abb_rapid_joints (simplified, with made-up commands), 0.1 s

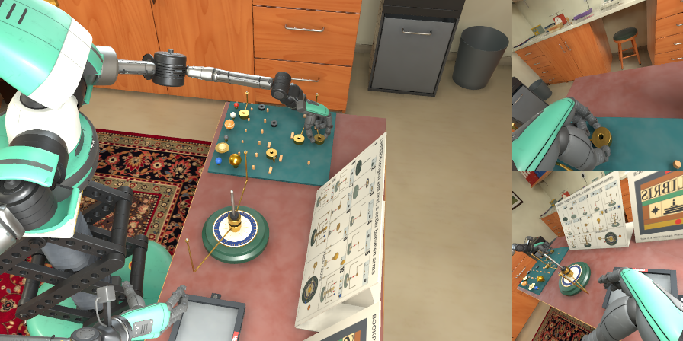R joints 107 133 -107 127 -45 59 -172, 296 -336 923, -8 88 -48, 96 -5 -27, 96, tips 15 -12 123, 21 106 124, 4 106 125, -13 107 122, -28 104 102. L joints 71 29 -57 53 47 -49 42, 744 238 773, 7 -24 -97, -96 -27 -1, 15, tips 15 -25 124, 15 -67 125, 6 -43 73, -10 -40 65, -22 -39 59. Torso joints 190. Base. Camera 493 -870 1869, 3 67 -74, 100 -7 -2
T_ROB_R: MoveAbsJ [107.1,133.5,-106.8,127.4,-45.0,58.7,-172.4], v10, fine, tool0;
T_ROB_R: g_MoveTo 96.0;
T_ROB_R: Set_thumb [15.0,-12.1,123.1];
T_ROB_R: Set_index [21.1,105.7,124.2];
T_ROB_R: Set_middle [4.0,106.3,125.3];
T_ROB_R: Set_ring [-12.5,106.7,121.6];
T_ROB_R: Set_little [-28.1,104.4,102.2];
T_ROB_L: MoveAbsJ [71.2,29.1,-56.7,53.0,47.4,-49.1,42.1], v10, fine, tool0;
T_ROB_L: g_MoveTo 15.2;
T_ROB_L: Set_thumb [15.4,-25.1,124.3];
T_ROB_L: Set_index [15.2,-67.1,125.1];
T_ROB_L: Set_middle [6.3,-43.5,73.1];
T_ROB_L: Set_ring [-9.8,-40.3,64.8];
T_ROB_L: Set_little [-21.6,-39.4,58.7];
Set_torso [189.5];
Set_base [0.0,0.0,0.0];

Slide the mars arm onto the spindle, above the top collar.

T_ROB_R: Set_thumb [14.9,-12.0,123.1];
T_ROB_R: Set_index [21.1,105.6,124.3];
T_ROB_R: Set_ring [-12.6,106.7,121.6];
T_ROB_L: MoveAbsJ [71.2,29.2,-56.7,53.1,47.3,-49.1,42.1], v10, fine, tool0;
T_ROB_L: g_MoveTo 0.2;
T_ROB_L: Set_thumb [17.3,-48.9,116.4];
T_ROB_L: Set_index [18.3,-44.6,117.1];
T_ROB_L: Set_middle [6.3,-43.4,70.2];
T_ROB_L: Set_ring [-9.8,-40.3,62.0];
T_ROB_L: Set_little [-20.5,-39.9,55.8];
Set_base [0.0,0.1,0.0];
